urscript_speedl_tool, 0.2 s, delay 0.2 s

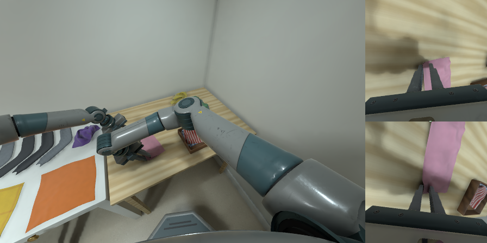R -202 639 325, 33 91 26, 71 -42 57, 20. L -332 638 487, 33 91 26, 71 -42 57, 20. Base. Camera 661, 0 73 68, 100 0 0

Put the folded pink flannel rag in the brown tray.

speedl(in_tool([-0.001, -0.028, -0.037, 0.00, 0.00, 0.00]), a=5) # right
rq_move(215) # right
speedl(in_tool([-0.001, -0.025, -0.040, 0.00, 0.00, 0.00]), a=5) # left
rq_move(215) # left
set_base([0.000, 0.000, 0.00])
